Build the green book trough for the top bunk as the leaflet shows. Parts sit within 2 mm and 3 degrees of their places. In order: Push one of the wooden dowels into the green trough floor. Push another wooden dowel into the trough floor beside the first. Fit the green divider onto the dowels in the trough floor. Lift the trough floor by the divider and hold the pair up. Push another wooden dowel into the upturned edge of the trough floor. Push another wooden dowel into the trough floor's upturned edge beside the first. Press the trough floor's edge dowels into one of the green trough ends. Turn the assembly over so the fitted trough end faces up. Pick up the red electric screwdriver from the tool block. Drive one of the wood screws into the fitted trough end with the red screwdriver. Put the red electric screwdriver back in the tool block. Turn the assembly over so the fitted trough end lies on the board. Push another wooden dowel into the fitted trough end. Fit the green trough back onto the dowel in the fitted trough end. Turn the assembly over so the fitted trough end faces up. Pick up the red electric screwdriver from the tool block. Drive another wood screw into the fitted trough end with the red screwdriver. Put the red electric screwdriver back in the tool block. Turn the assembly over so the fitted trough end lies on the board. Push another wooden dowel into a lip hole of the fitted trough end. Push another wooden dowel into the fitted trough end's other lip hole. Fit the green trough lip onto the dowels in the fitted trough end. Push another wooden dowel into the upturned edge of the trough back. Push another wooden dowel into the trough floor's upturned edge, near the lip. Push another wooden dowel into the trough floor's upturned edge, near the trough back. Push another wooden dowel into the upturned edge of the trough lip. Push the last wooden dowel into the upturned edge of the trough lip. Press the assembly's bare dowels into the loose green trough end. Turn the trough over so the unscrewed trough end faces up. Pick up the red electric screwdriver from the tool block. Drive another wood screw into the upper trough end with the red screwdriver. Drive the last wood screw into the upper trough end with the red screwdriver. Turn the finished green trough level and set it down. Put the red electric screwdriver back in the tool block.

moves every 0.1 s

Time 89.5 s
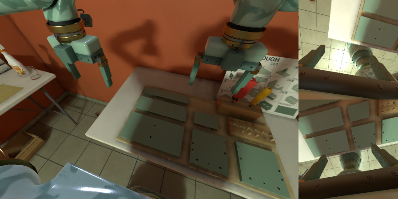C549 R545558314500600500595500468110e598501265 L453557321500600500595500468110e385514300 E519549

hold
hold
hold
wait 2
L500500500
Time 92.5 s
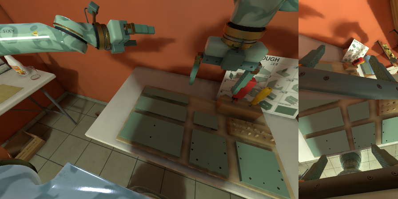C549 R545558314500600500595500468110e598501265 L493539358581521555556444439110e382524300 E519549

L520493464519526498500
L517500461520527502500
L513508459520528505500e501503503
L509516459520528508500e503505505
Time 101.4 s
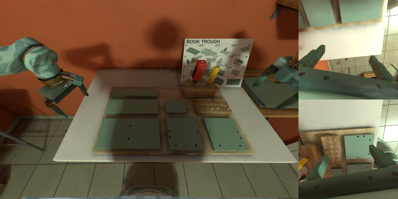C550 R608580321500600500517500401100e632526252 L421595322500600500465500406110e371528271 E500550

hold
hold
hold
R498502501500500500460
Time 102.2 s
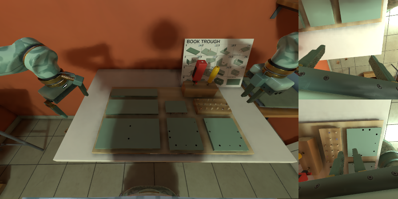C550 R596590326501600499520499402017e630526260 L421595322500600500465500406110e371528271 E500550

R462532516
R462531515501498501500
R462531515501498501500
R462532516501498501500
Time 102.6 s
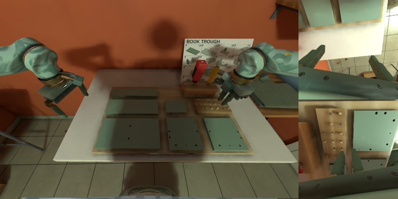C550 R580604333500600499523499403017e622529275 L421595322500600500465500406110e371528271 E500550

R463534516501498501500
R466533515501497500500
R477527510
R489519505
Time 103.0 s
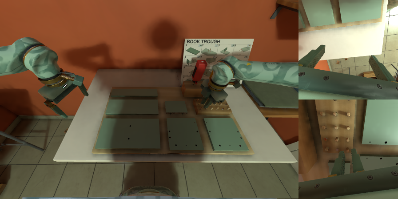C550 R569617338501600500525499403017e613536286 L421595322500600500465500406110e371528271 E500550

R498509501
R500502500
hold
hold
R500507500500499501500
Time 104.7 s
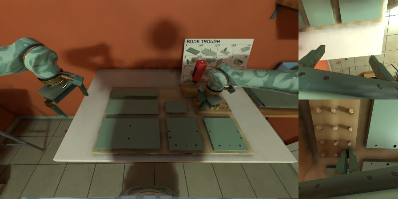C550 R568625339499600500526500404006e611540288 L421595322500600500465500406110e371528271 E500550

R498478498500501500500
R483475495500505500500e497485503
R466477491499510500500
R453487488499510500500
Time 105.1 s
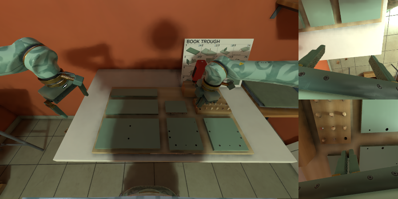C550 R558614336500600500517500401006e610535289 L421595322500600500465500406110e371528271 E500550

R447496486500508500500
R446501485500506500500
R446502485500504500500
R445502486500503500500
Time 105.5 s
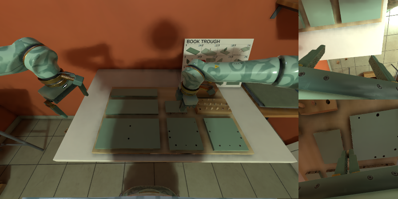C550 R535615330500600500509500400006e598536297 L421595322500600500465500406110e371528271 E500550

R445501485500503501500
R446501485
R446501485500501501500
R446501485500501500500
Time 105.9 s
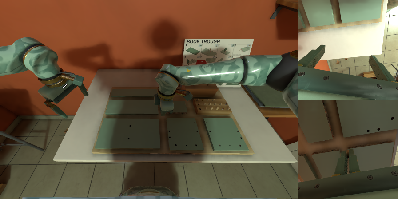C550 R512615324500600500506500400006e581539305 L421595322500600500465500406110e371528271 E500550

R446501484500502500500
R446501485
R447503485500502501500
R447507485500503501500
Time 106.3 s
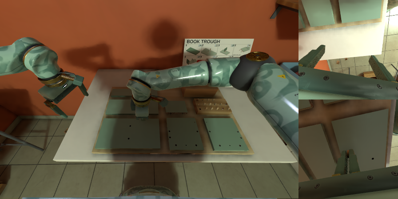C550 R491616319500600499504499400006e560542308 L421595322500600500465500406110e371528271 E500550

R450510486501503500500
R466511490501502500500
R484512495
R496508499
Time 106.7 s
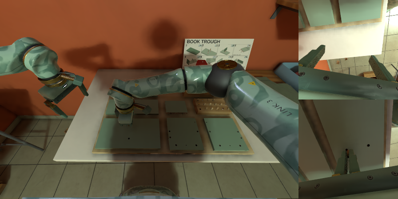C550 R476622314500600500500500400006e545546307 L421595322500600500465500406110e371528271 E500550

hold
hold
hold
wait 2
R501500500
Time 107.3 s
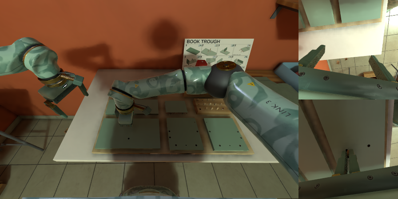C550 R476622314500600500500500400006e545546307 L421595322500600500465500406110e371528271 E500550

R501500500
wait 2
R500501501
R499503502
R498504503
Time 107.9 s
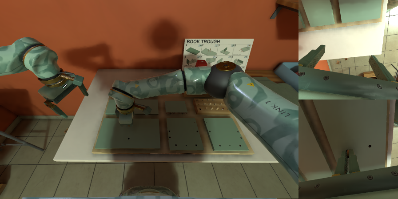C550 R476623315500600500500500400006e545547306 L421595322500600500465500406110e371528271 E500550

R498504503
R499504502
R499505500
R500505499
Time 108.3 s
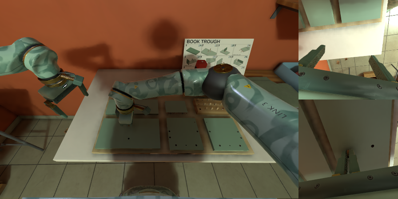C550 R476624316500600500501500400006e544548306 L421595322500600500465500406110e371528271 E500550

R500504499
R500503500
R500501500
hold
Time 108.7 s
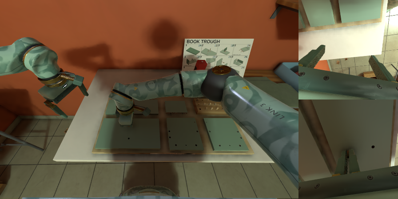C550 R475626316500600500501500400006e544549306 L421595322500600500465500406110e371528271 E500550

hold
hold
R500500500500500500510
R500502500500501500508
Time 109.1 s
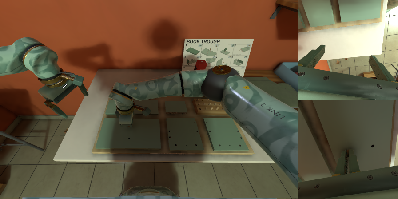C550 R475626316500600500501500400006e544549306 L421595322500600500465500406110e371528271 E500550

R500500500
R500493499
R500484499
R501485499
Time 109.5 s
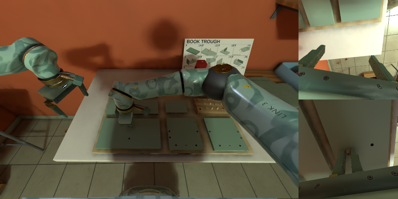C550 R475624316500600500500500400014e544547306 L421595322500600500465500406110e371528271 E500550

hold
R500499500
R500500500500499500486
hold
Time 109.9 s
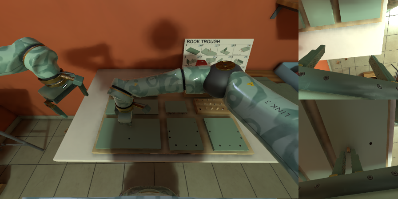C550 R475622316500600500500500400014e544546306 L421595322500600500465500406110e371528271 E500550

hold
hold
hold
R499500498
R498501496
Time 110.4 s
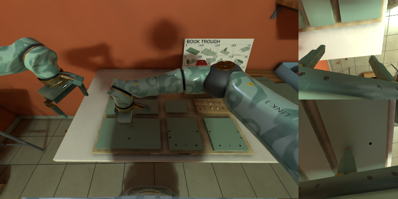C550 R475622316500600500500500400000e544546306 L421595322500600500465500406110e371528271 E500550

R498504496
R499508498
R500511500
R500513500
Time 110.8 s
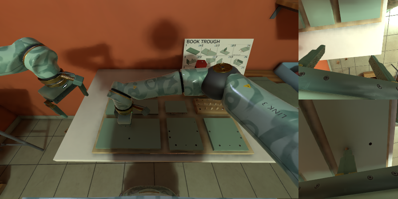C550 R475624315500600500500500400000e543548306 L421595322500600500465500406110e371528271 E500550

R500513499
R501511499
hold
hold
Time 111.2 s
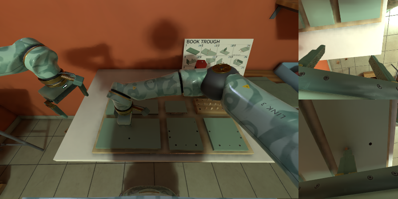C550 R474624315500600501500501400000e543548306 L421595322500600500465500406110e371528272 E500550

hold
R501510499
R502505500
R502500500
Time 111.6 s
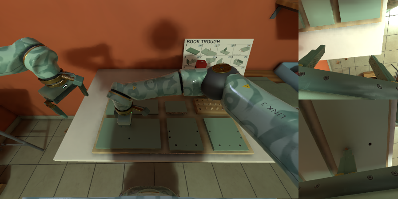C550 R475624315500600500501500400000e543548306 L421595322500600500465500406110e371528271 E500550

R501494500
R504488500500501500517
R520483504
R537483508
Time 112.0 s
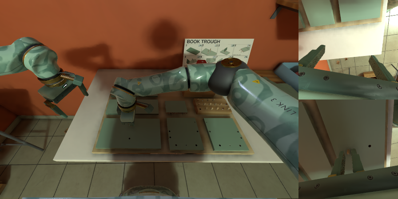C550 R480619316500600500500500400017e547545307 L421595322500600500465500406110e371528271 E500550

R548487511
R552492512e551494500
R553494513
R553496513
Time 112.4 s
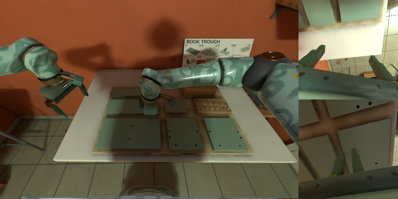C550 R502616322499600500500500400017e568541308 L421595322500600500465500406110e371528271 E500550

R552498513
R552498513
R552498513500500500500
R552499513
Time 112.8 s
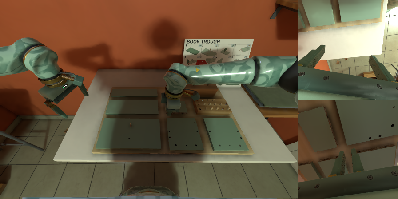C550 R524615327499600500500500400017e587538303 L421595322500600500465500406110e371528271 E500550

R552499513
R552498513
R552499513
R552500512
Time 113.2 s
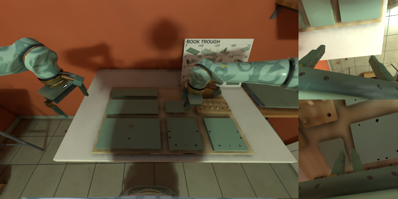C550 R547615333499600500500500400017e602537295 L421595322500600500465500406110e371528271 E500550

R552499512
R552500513
R551503512
R548507511
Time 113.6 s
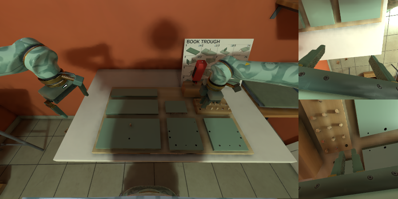C550 R569616338499600500500500400017e612536287 L421595322500600500465500406110e371528271 E500550

R533510508
R516512504
R505508501
hold
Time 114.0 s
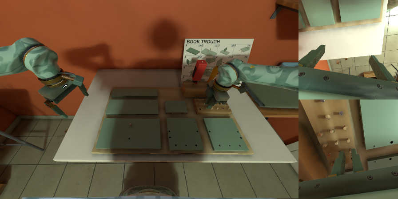C550 R576620339500600500500500400017e615538284 L421595322500600500465500406110e371528271 E500550

hold
hold
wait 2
R498499499
hold
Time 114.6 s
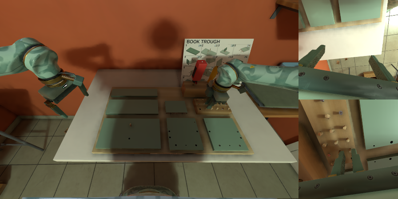C550 R575620339500600500500500400017e614538284 L421595322500600500465500406110e371528271 E500550

hold
hold
R501505498
R502511496
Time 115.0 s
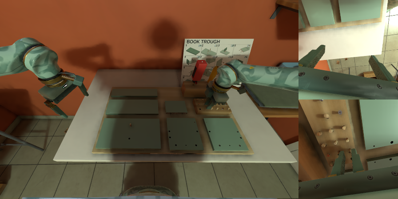C550 R576621339500600500500500400017e615538284 L421595322500600500465500406110e371528271 E500550

R502513496
R501511498
R500507499
hold
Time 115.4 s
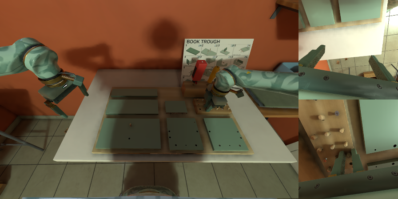C550 R576625338500600500500500400017e614541284 L421595322500600500465500406110e371528271 E500550

hold
R500499500500500500483
hold
hold
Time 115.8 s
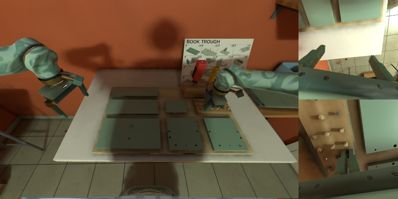C550 R576625338500600500500500400006e614541284 L421595322500600500465500406110e371528271 E500550

hold
R500498499
R500488499
R497477498500501500500
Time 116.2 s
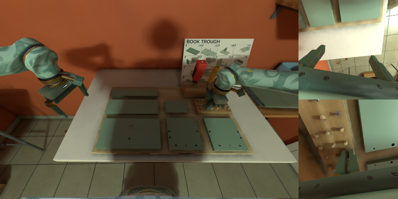C550 R576622338500600500500500400006e615540284 L421595322500600500465500406110e371528271 E500550

R483473494500505500500
R466477488500510500500
R454485483500510500500
R449494481500509500500
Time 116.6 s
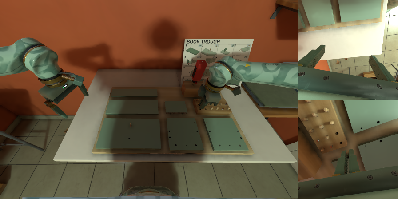C550 R563614334500600500489500401006e613536286 L421595322500600500465500406110e371528271 E500550

R448500479499506500500
R448502479499504500500
R448502479500503501500
R448502479
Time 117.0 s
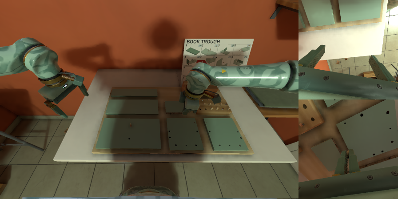C550 R538615324500600500481500402006e603538294 L421595322500600500465500406110e371528271 E500550

R448501479
R448502480500501500500
R447502479
R447501479
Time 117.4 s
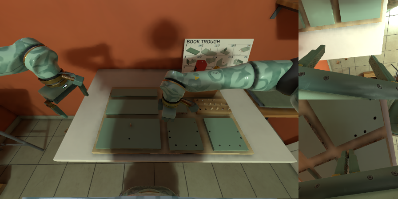C550 R518615317500600500480500402006e586541303 L421595322500600500465500406110e371528271 E500550

R448500479
R449501479
R448502479500501501500
R448504479500502501500
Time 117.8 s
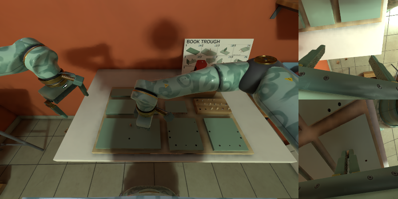C550 R496616308500600500479500402006e566544308 L421595322500600500465500406110e371528271 E500550

R449508479500504500500
R453512481500505500500
R467514486
R484513493
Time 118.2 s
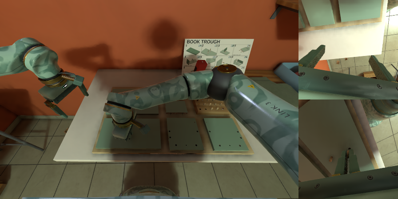C550 R476621300501600500474500403006e547549306 L421595322500600500465500406110e371528271 E500550

R496508498500501501500
hold
hold
hold
hold
